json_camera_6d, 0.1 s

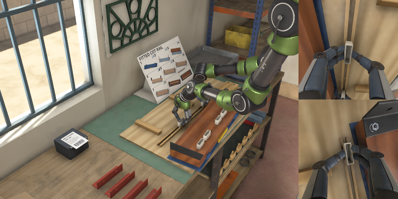R 315 9 1802, 42 73 55, 71 12 -70, 11, tips 0 -14 144, 12 14 146, -12 14 146. L 169 111 1647, 2 84 54, -79 -32 53, 10, tips 0 14 144, 12 -14 146, -12 -14 146. Base. Camera 1033, -2 -84 -54
{"right": {"position": [0.315, 0.009, 1.802], "rotation": [0.573, -0.677, 0.461, 0.705, 0.122, -0.698], "gripper": 0.011, "thumb": [0.000, -0.014, 0.144], "index": [0.012, 0.014, 0.146], "middle": [-0.012, 0.014, 0.146]}, "left": {"position": [0.169, 0.111, 1.647], "rotation": [-0.615, 0.436, -0.656, -0.788, -0.321, 0.526], "gripper": 0.010, "thumb": [0.000, 0.014, 0.144], "index": [0.012, -0.014, 0.146], "middle": [-0.012, -0.014, 0.146]}, "base": [0.000, 0.000, 0.000]}

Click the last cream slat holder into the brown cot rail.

{"right": {"position": [0.320, -0.018, 1.780], "rotation": [0.574, -0.677, 0.461, 0.705, 0.121, -0.699], "gripper": 0.000, "thumb": [0.000, 0.015, 0.128], "index": [0.012, -0.009, 0.134], "middle": [-0.012, -0.010, 0.134]}, "left": {"position": [0.176, 0.083, 1.622], "rotation": [-0.612, 0.438, -0.659, -0.791, -0.319, 0.522], "gripper": 0.000, "thumb": [0.000, -0.013, 0.128], "index": [0.012, 0.012, 0.133], "middle": [-0.012, 0.012, 0.133]}, "base": [0.000, 0.000, 0.000]}
